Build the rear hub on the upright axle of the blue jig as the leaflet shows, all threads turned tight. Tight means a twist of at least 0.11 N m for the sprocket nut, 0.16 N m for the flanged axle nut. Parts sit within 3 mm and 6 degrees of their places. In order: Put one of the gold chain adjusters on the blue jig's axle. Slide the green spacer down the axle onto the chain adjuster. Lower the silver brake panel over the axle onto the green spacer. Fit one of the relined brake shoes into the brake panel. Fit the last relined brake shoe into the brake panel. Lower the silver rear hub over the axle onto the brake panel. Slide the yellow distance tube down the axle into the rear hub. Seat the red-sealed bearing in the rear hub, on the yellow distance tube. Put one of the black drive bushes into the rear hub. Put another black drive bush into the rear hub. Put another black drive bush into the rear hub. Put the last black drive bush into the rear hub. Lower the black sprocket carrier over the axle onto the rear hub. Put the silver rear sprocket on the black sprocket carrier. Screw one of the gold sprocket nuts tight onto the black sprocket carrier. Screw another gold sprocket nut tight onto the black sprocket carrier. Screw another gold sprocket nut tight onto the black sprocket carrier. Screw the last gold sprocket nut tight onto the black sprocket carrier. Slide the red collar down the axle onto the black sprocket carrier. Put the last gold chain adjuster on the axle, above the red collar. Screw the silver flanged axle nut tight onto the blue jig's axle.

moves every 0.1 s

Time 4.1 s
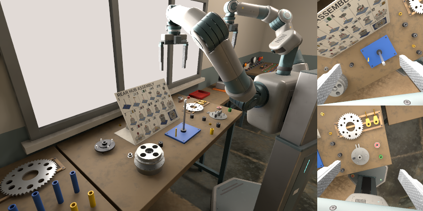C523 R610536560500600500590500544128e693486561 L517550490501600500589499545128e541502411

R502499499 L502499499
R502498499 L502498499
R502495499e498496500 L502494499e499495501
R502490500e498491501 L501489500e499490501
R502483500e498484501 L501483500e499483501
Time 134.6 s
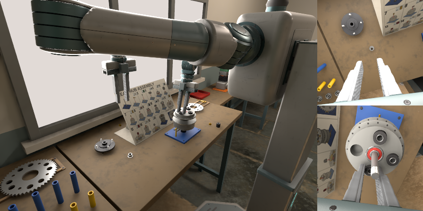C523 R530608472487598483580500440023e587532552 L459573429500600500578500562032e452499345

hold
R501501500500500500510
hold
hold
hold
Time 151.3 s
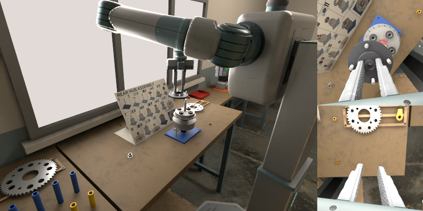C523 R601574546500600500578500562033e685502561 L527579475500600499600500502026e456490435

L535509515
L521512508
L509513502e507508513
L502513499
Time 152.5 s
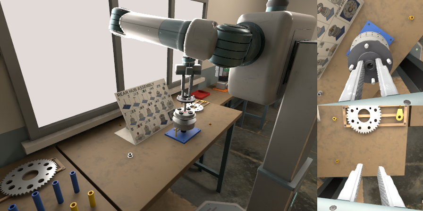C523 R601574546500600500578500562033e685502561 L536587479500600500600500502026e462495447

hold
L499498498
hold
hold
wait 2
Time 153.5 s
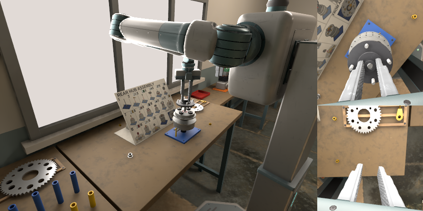C523 R601574546500600500578500562033e685503561 L536594479500600500600500502026e461500448

L500524498
L500518498
L500514498
L500512499
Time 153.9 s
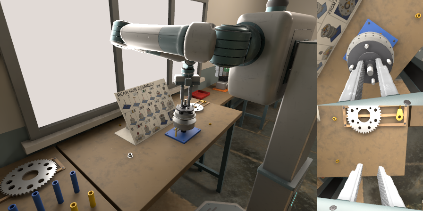C523 R601574546500600500578500562033e685502561 L536601479500600500600500502026e462506449

L500508498
hold
hold
hold
L500501498500500500510
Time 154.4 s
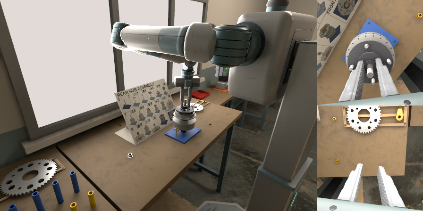C523 R601574546500600500578500562033e685502561 L536603479500600500600500502026e462508449

hold
hold
hold
R496504499500499500535 L500492499
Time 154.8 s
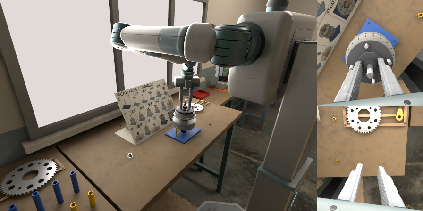C523 R601574546500600500578500562033e685502561 L536603479500600500600500502036e462508449

R489513501500498500500 L499480499
R478528504500495500500 L496462497500499500500e498469492
R466544507500493500500 L490445494500497500500e493455481
R457556509500490501500 L479437489500492500500
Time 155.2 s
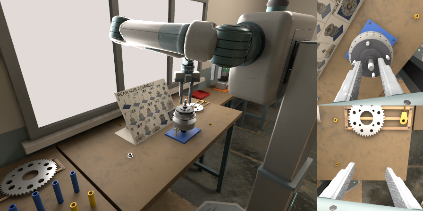C523 R596581548500600499575500566068e678505564 L535593479500600500600500503036e461500447

R452563510501489501500e445527515 L467439483500485500500
R450566510501489501500e444528513 L453451476500480500500
R449567511501489501500 L441466470500478500500
R449567511501489501500 L432480465500478500500e470494411
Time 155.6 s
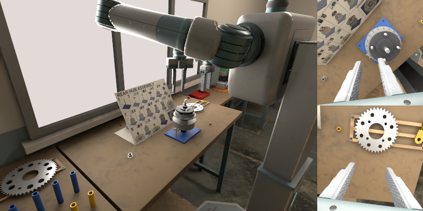C523 R580603552500600499567501574068e661514569 L521576473500600500598500522036e453488427

R448567511501489501500 L428488462500479500500e474502407
R453565510501489501500 L428494459500480500500e481508407
R462562508501490501500 L429499455499480500500e487514406
R473551506501492501500 L434500455499481500500e494516411
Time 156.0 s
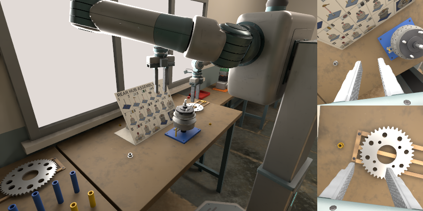C523 R564624556500600499557501582068e642525569 L497574461501600500590499544036e445489396

R485538504 L441500457499483501500
R494523502 L452499465500486501500
R499511501 L465498474500489501500
L478498485500492501500
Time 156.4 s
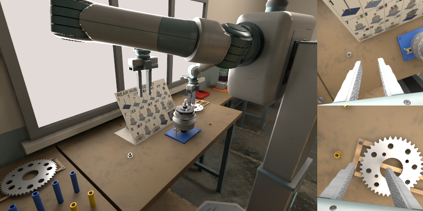C523 R560634557500600500554500584068e637531568 L480574449501600501581499559036e445495372

L488498493
hold
hold
hold
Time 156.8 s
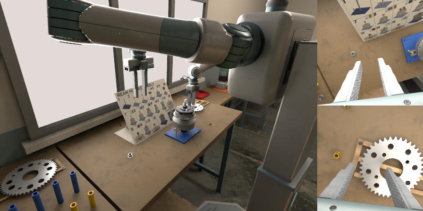C523 R560635557500600500554500584068e637531568 L476574447500600500578499562036e445496368

hold
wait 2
L502499500
L503499501
hold
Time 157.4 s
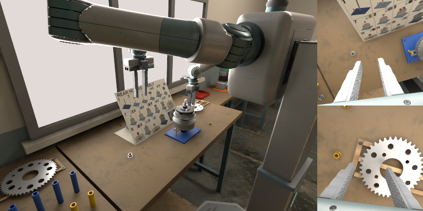C523 R560635557500600500554500584068e637531568 L477574447500600500578500562036e445495368

hold
hold
hold
R501507499
R501514500
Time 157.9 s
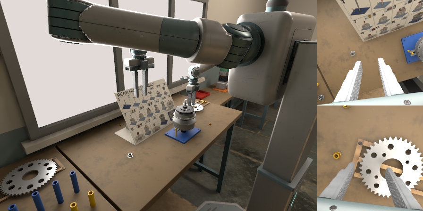C523 R560636557500600500554500584068e637531568 L477573447500600500578500562036e445495369

R501520500
R501518500
R501513499
hold
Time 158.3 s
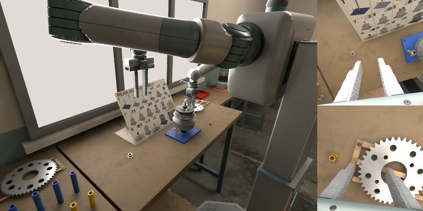C523 R560642557500600500554500584068e636535567 L477574447500600500578500562036e445495369

hold
hold
R501499499500500500460
R501499500500500500460
R501499500500500500460
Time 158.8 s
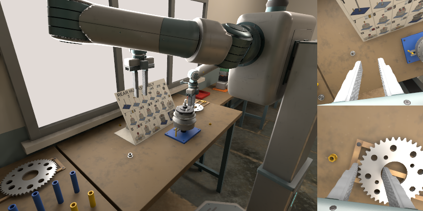C523 R560642557500600500554500584050e636535567 L477574447500600500578500562036e445495369

R501499499500500500490
R501499499500500500490
R501499500500500500490
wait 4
R500488497
R498476492
R493461478
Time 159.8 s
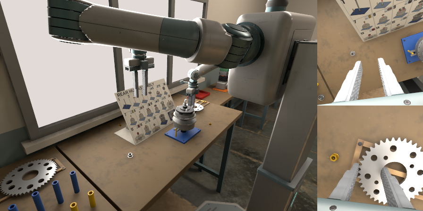C523 R560640556499600499554501584050e636535568 L477574447500600500578500562036e445495369

R488449464
R483445450
R480444443
R479445439 L501499499
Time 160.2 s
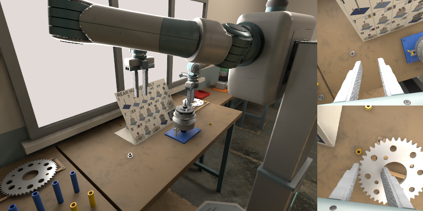C523 R555624543499600499554501584050e632528568 L477573447500600500578500562036e445495369

R479446438
R480446438
R480446438
R480445438e449472488
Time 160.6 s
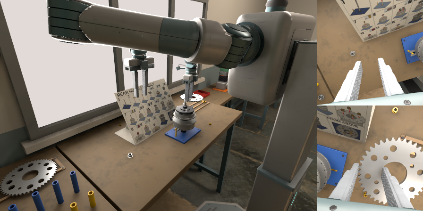C523 R548607523500600499554501584050e619521567 L477573447500600500578500562036e445495369

R480446439e446471484
R482451445e451472484
R485459453e458475484
R490469465
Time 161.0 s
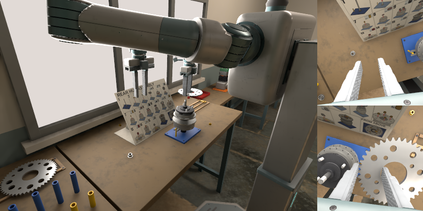C523 R541591505500600499554501584050e603512562 L477574447500600500578500562036e445495369

R494478477
R498487488
hold
hold
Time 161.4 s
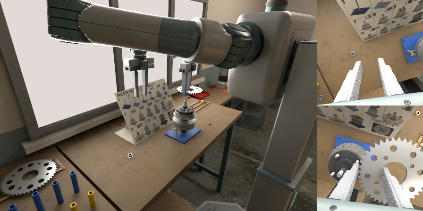C523 R539586499499600499554501584050e598509560 L477573447500600500578500562036e445495369

hold
hold
R497498487
R493498474
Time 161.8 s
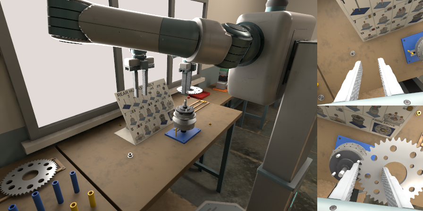C523 R538586497499600499554501584050e597509560 L477573447500600500578500562036e445495369

R488498460
R485498452
R484499448
R485499447
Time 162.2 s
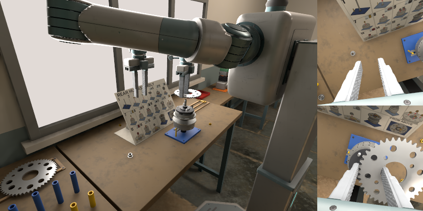C523 R533587482500600499554501584050e583510552 L477574447500600500578500562036e445495369

R487502452
R489506460
R493517474
R497526486
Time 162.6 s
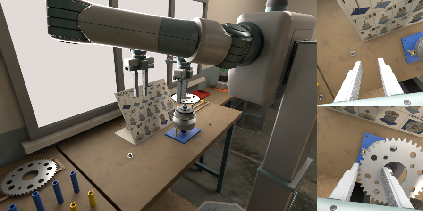C523 R528591469500600499554501584050e572512543 L477573447500600500578500562036e445495369

R501528495
R502523499
R502517500
R502513500
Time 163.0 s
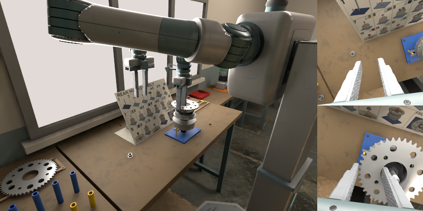C523 R528599469499600499554501584050e571519542 L477573447500600500578500562036e445495369

R502511499
R502509499
R502506500
hold
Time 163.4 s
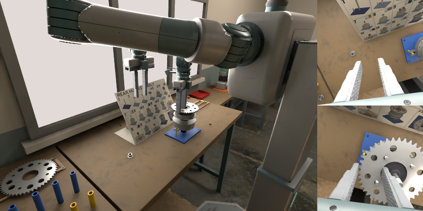C523 R528603468499600499554501584050e571521542 L477573447500600500578500562036e445495369

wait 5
R503498500
hold
hold
hold
